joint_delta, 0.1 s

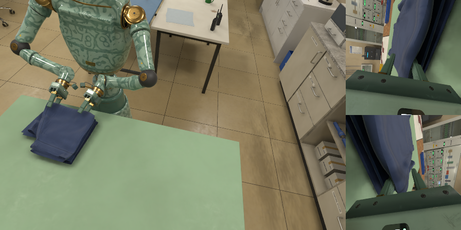R joints 40 30 -91 110 -7 -95 34, 445 -79 872, 93 6 -37, 37 2 93, 44. L joints 59 31 -115 114 -2 -97 52, 433 83 874, 91 -19 -37, -37 2 -93, 44. Torso joints 375. Base. Camera 1090 595 1756, -67 -4 -74, -22 97 14

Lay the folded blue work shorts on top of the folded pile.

R502502504507505497494500 L504503504507505499495500 B500500500
